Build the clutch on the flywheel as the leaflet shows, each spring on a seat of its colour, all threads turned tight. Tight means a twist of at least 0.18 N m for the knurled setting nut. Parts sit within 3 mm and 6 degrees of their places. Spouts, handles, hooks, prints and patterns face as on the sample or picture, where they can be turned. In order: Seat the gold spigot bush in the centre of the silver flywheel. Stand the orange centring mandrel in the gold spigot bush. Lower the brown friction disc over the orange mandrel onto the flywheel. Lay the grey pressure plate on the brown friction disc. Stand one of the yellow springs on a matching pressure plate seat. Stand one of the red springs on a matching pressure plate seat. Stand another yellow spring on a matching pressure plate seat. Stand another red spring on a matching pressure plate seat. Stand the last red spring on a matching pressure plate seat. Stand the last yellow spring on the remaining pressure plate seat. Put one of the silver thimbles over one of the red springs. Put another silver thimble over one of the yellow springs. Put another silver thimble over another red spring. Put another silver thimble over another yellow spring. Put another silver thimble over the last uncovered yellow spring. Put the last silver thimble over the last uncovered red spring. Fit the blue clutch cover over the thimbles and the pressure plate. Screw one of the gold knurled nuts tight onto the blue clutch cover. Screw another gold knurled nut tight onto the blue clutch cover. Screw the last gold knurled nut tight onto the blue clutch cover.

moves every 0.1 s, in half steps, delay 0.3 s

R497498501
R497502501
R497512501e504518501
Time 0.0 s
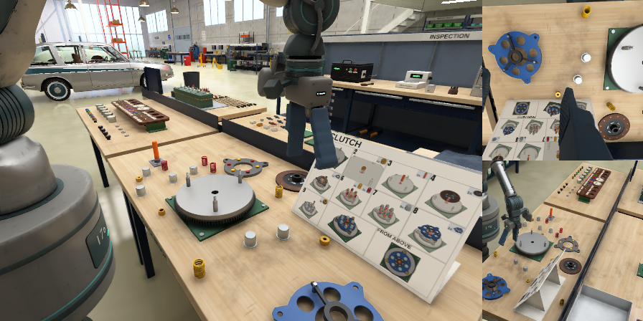C525 R527554367500600500469500595090e442446361

R497526501e504532501
R496540501e504544501
R497548501e506548500
R497548501e508550501
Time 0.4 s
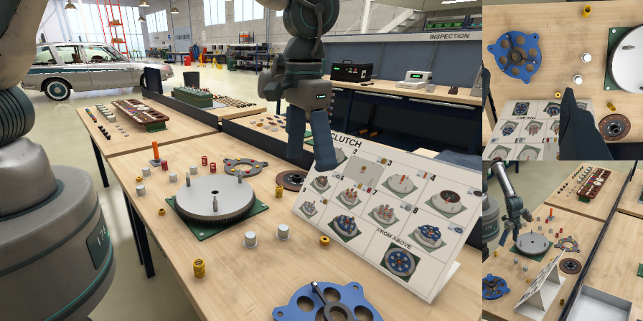C525 R527556367500600500469500595090e442447361

R497542501e506548502
R497542501e504546501
R496538499e504546501
R498540499e504546501
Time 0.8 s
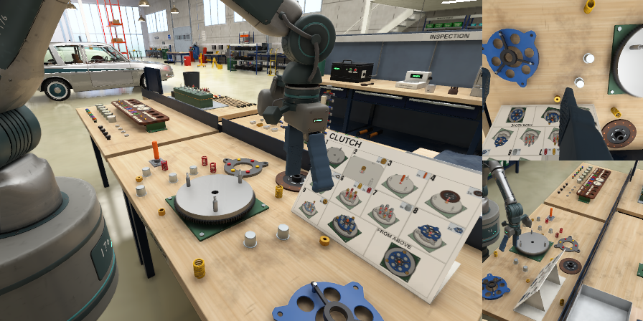C525 R527566367500600500469500595090e443456361

R497540501e504546501
R497542501e504546501
R497538501e504546501
R498538499e504546501
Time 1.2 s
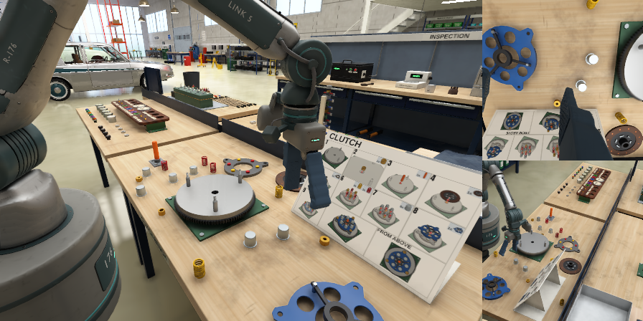C525 R527574367500600500469500595090e443465361

R497536501e504546501
R497530501e500544500
R497516501e500530500
hold
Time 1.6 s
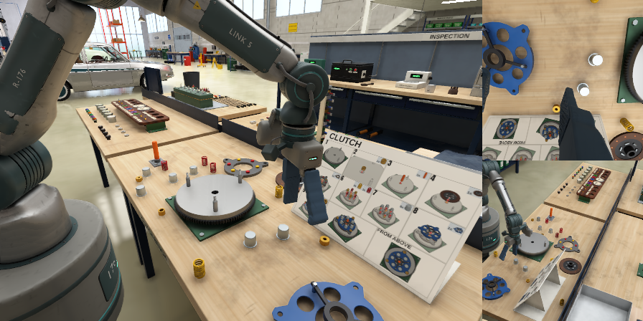C525 R527583367500600500469500595090e443474361

hold
hold
hold
hold
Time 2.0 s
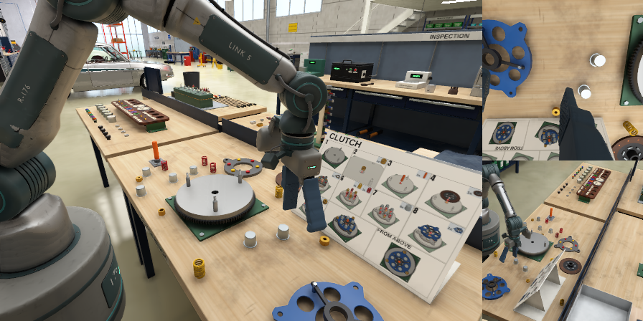C525 R527587367500600500469500595090e442479361

R487488506500498500460
R472480513500496500460
R443480529502492501460
R419492543502490501460
R404502551502488501481
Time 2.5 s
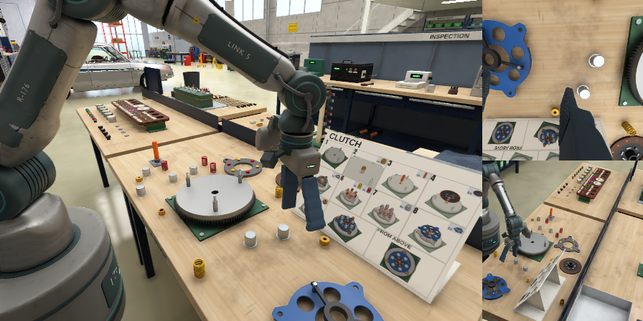C525 R525586368500600501468499595088e442479361

R398510553504486501500
R398516553504486501500
R401520552503486503500
R401522552503486503500
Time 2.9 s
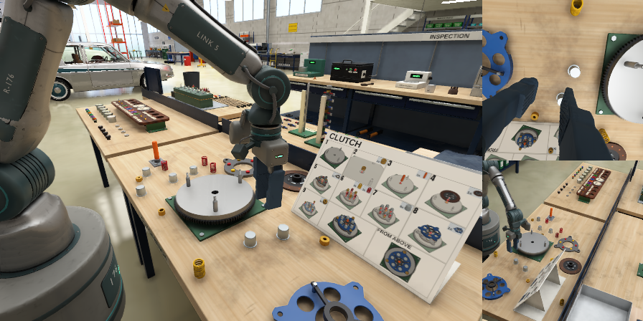C525 R509585377500600502461498592037e431472363

R401524552503486503500
R401526552503486503500
R402528550503486503500
R402528550506486502500
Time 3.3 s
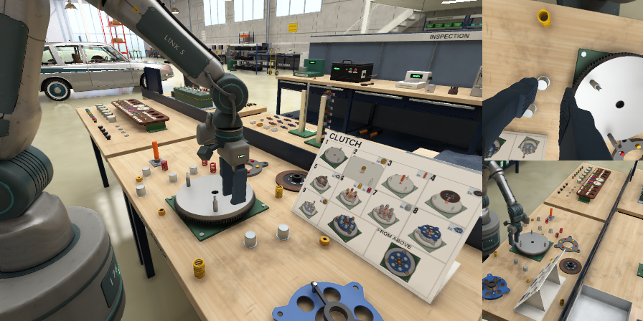C525 R488590387499600503452496587037e419467366

R402530550506488502500
R404530551503488503500
R404534551503486503500
R404536551503486503500
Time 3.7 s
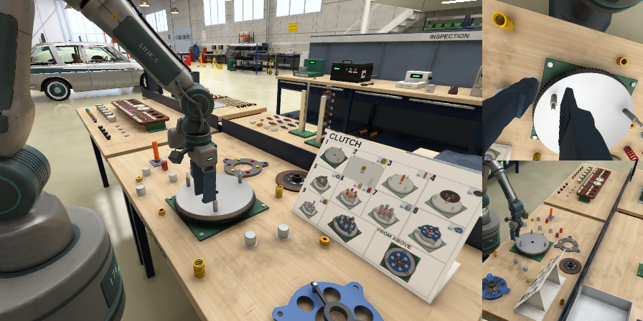C525 R468596398497600505443494582037e410464368

R404538549505486504500
R409542546505488504500
R417544543503490503500
R438538531503492503500
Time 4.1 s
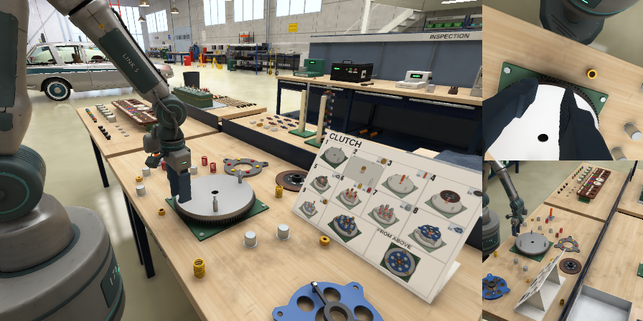C525 R448604408495600506436492576037e405463372

R464528519
R487514508504498501500
R495504502
hold
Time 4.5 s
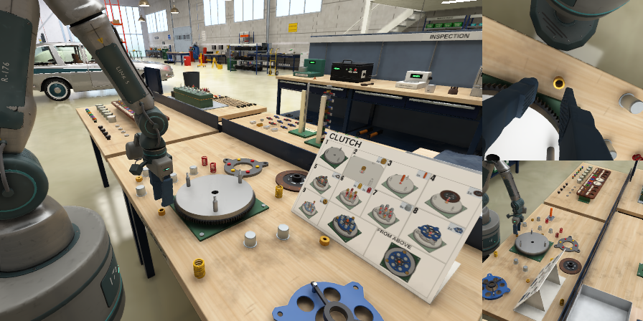C525 R433612416493600507431491571037e405464379

hold
hold
hold
R499496497
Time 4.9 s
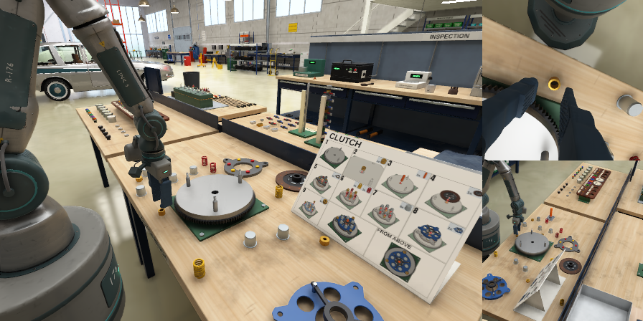C525 R432614417493599508430490571037e406465381

hold
hold
hold
R497508497500500500493
R497520497
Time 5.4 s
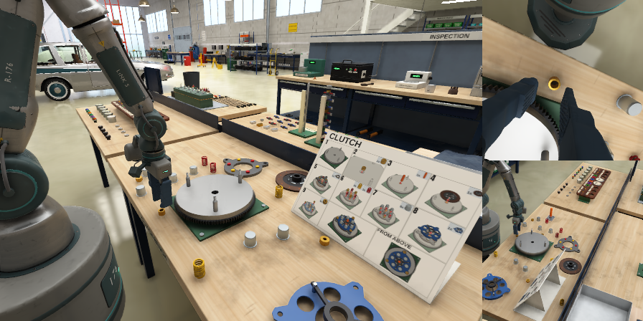C525 R432613417493599508430489571037e406465381

R495536496
R494546498
R496542499
R498528499
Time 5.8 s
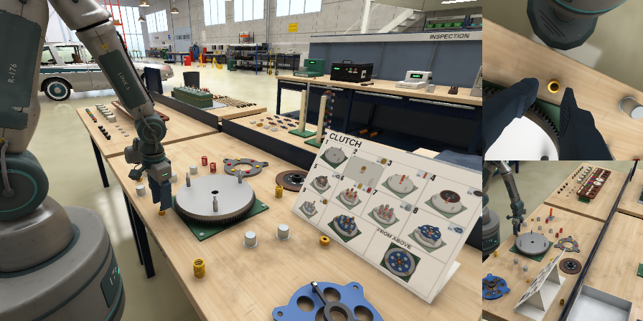C525 R432616416493599508430489571030e408466383

R499514497
hold
hold
hold
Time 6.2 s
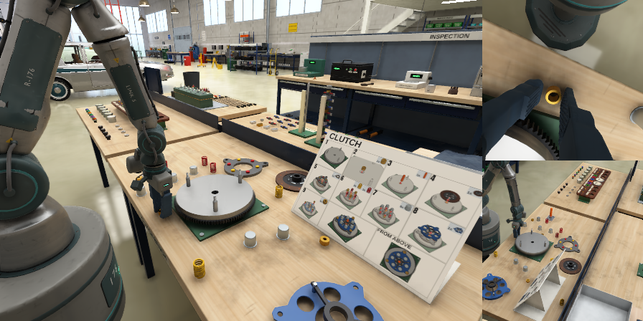C525 R431624416493599507430490571030e414470390

R499498497500500500470
hold
hold
hold
hold
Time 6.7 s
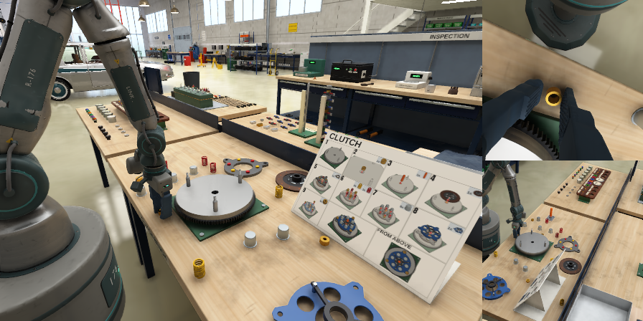C525 R431625416493599508430490571030e415471390

hold
R501482498
R503460497
R515432493
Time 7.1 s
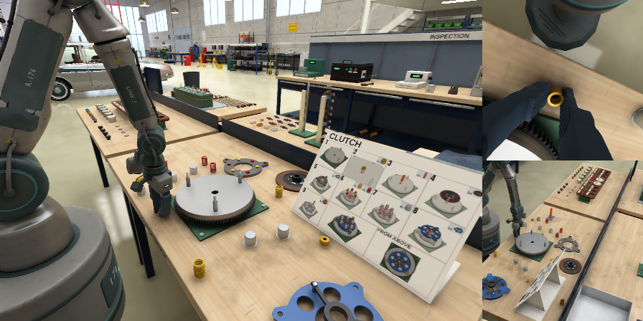C525 R431625416493599507430490571020e415471390

R533414486
R557412482
R578426483
R596448494
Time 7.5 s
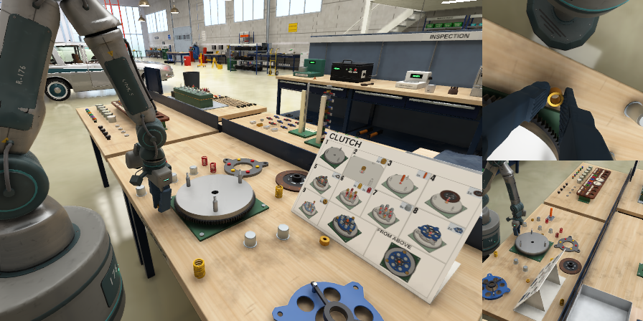C525 R433618416493599508430489571020e410467384

R604466507
R604488530
R596506547500500500500
R582528561
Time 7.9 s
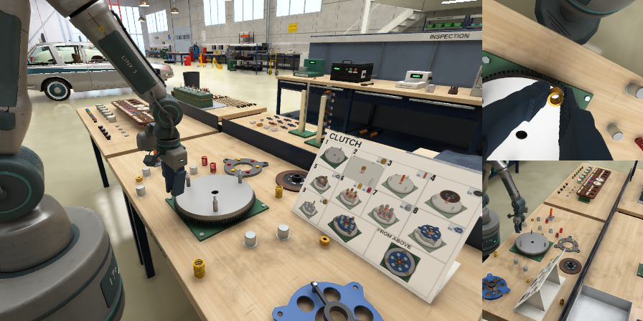C525 R448602413492599508430489571020e406463374

R565540561
R539542546
R517534523
R504520508
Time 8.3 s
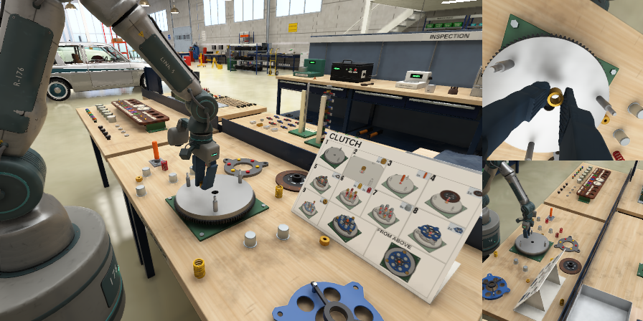C525 R468603422491599507430488571020e420470382

hold
hold
hold
hold
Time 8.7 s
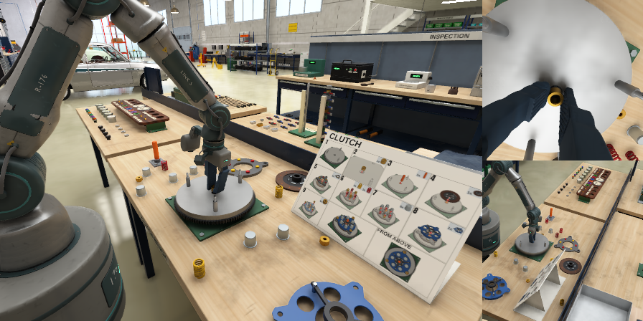C525 R474611429492599508430489571020e427475388

hold
R499500497
R499506497
R499510497
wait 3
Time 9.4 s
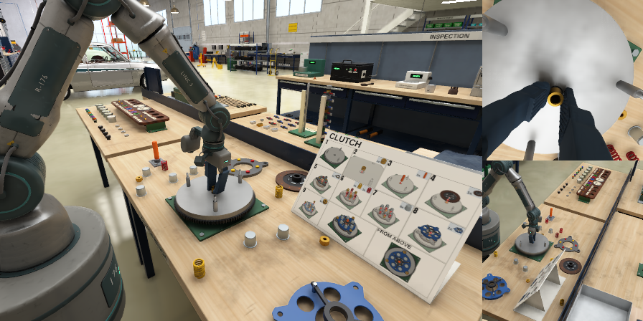C525 R474611429492599508430489571020e428476388

hold
R498500499500500500510
R498500499500500500506
hold
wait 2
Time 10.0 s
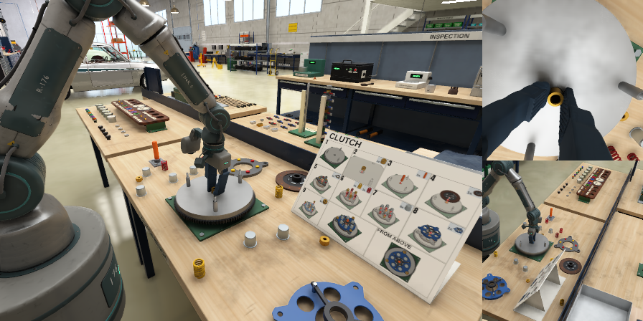C525 R474613429492599508430489571020e428476389

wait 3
R496498499
R496492501
R496482501
R498472499
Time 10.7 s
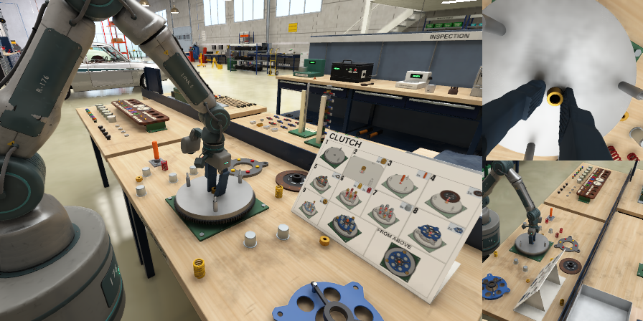C525 R474613429492599508430489571026e428476389

R504472495497500497500
R508480490494500494500
R511490487491500490500
R512496485489500490500
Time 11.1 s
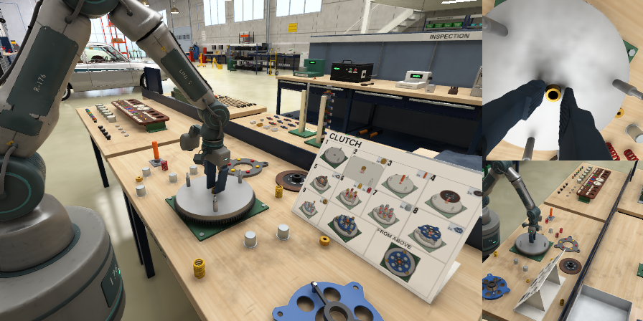C525 R473609429492599508430489571026e426475388

R508502488493500491500
R505508493
R501514496499500497500
R499518497
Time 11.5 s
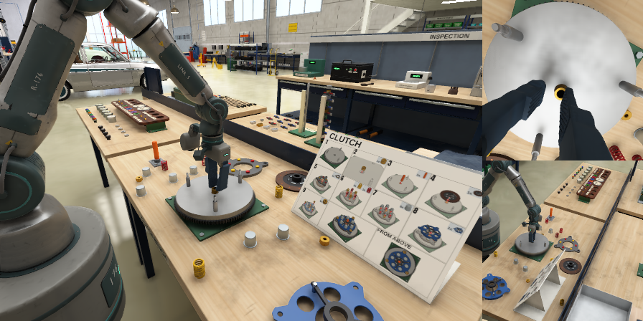C525 R476608427498600501430498571026e424474388

R498522499
R499530497
R499534497
R499540497
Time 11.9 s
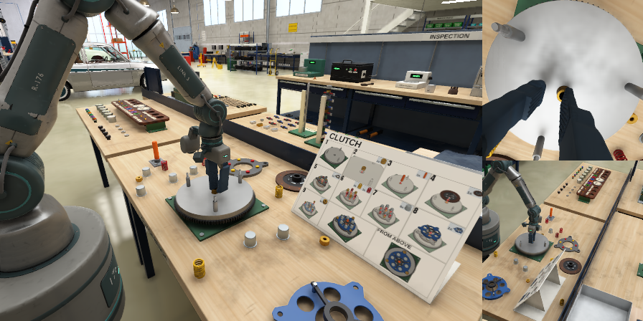C525 R476609426500600500430500571026e425474388

R497542497
R497540497
hold
R497534497
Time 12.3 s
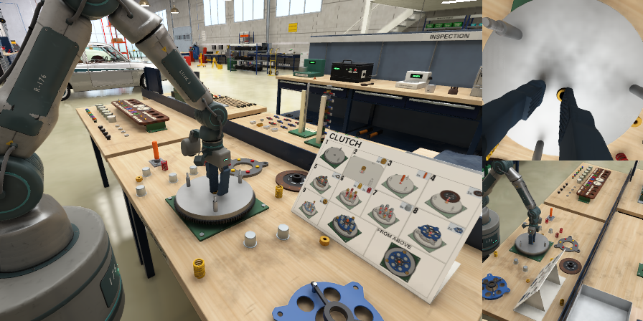C525 R476612426500600501430500571026e427476390

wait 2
R496516499
R494496500
R490482505
R483468513
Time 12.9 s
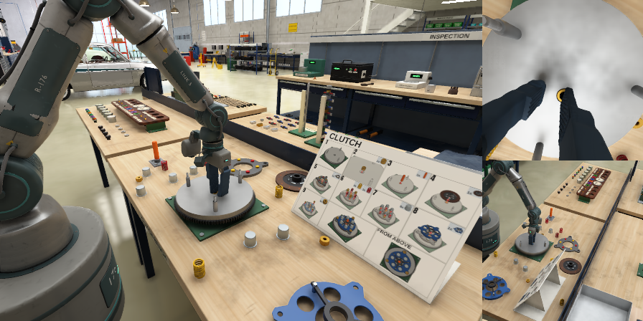C525 R477613426500600500430500571026e427476390

R463456533
R445452555
R432456572
R431464575500500500510
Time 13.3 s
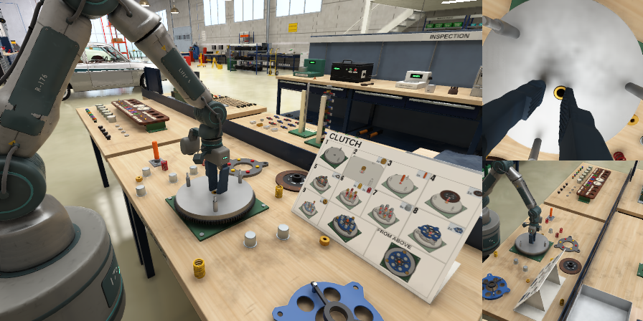C525 R475610428500600500430500571026e424474389

R428468578
R426472578
R425474580501500503500
R426478578
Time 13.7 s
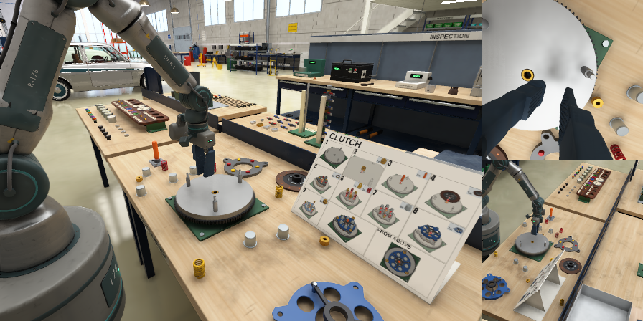C525 R462601441501600500430501571029e415471392

R425478580
R425480580
R425482580
R425484580
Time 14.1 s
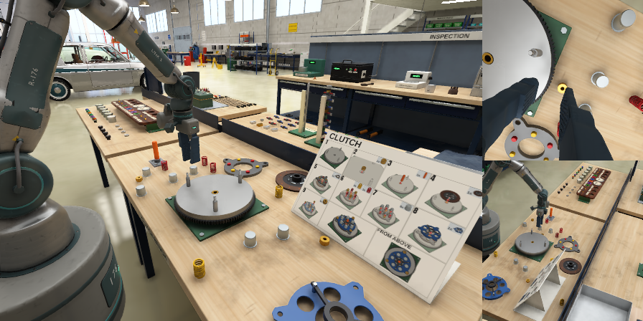C525 R447596458500600500430501572036e407471397

R425484580
R425486580
R425486580
R425488580
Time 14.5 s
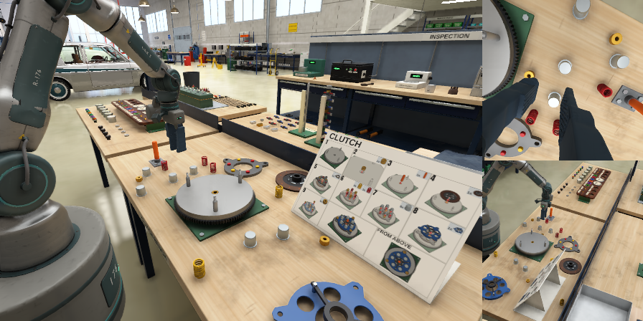C525 R432593475500600500430501571036e402473404

R423492579
R423494579
R426498578
R432504572
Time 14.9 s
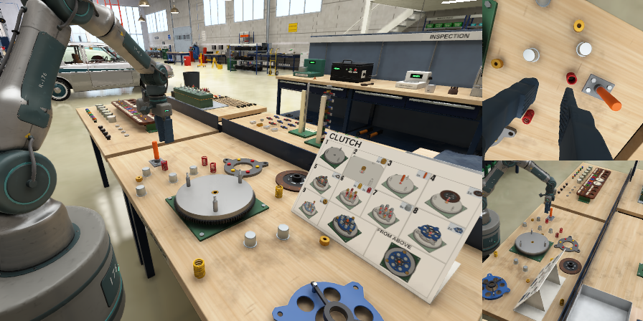C525 R418591490500600499430500571036e396477413

R450512552
R470514530
R488508511
hold
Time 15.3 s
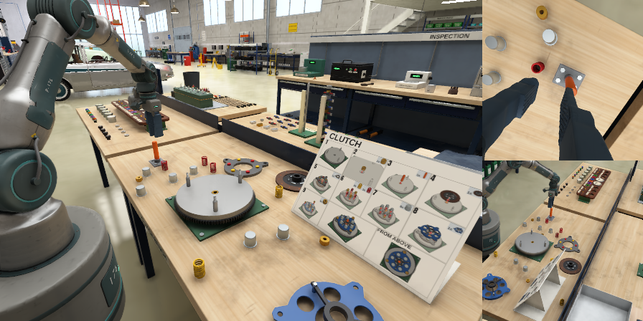C525 R401591509500600499430500571036e390485424

hold
R499498497
hold
hold
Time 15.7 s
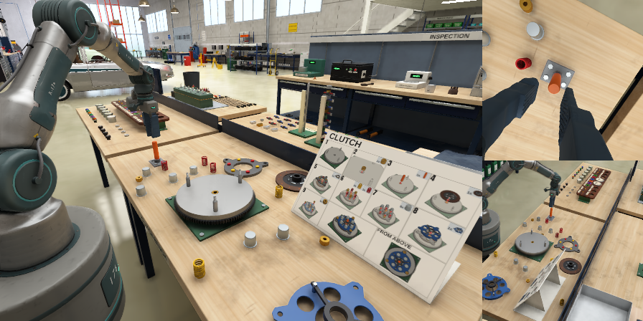C525 R397593513500600500430500571036e389488427

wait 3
R499510496
R501526496
R503548497
R501558498
R499552496
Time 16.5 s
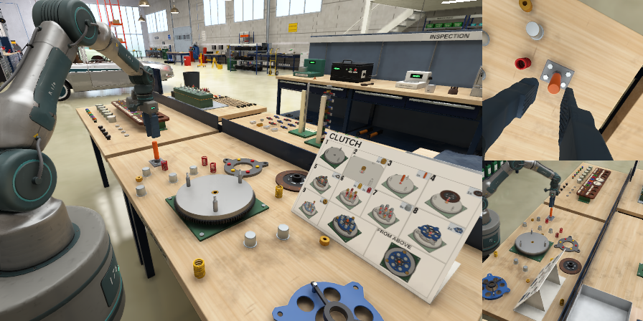C525 R397594513499600500430500571036e389488427

R499536496
R501516496
R501506496
hold
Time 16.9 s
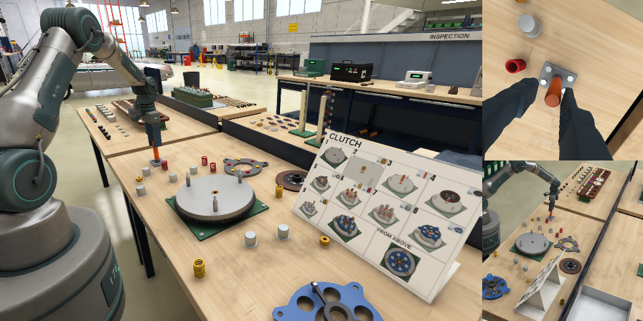C525 R398605513499600500430500571036e390492431

hold
R499496497500500500464
hold
hold
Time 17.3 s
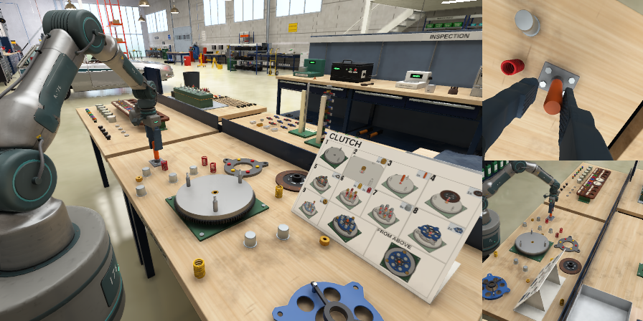C525 R398608512500600500430500571036e390493432

hold
hold
hold
hold
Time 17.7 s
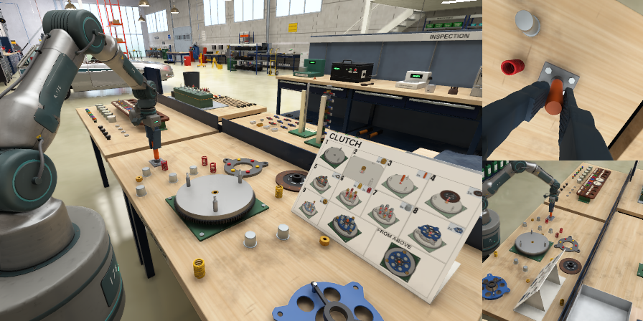C525 R398608512499600500430500571020e390493432

hold
R499482497
R502464494
R516444478
R534436457
R554444436
R566462421
